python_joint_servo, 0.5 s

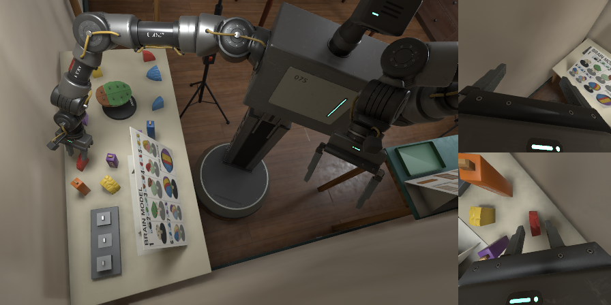R joints 57 78 -110 71 -20 8 -88, 382 -701 890, 31 -1 -95, -1 -100 0, 42. L joints 156 5 -99 135 -71 10 13, 413 59 1430, 71 0 -71, -31 -90 -32, 110. Torso joints 919. Base. Camera 661 -237 1955, -43 8 -90, -27 94 21
right.servo_j([0.997, 1.366, -1.919, 1.239, -0.345, 0.147, -1.540])
right.gripper.move(0.042)
left.servo_j([2.724, 0.090, -1.724, 2.355, -1.231, 0.175, 0.235])
left.gripper.move(0.110)
torso.move(0.919)
base.move(0.000, 0.000, 0.000)

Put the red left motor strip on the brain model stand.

right.servo_j([0.905, 1.288, -1.920, 1.156, -0.258, 0.151, -1.471])
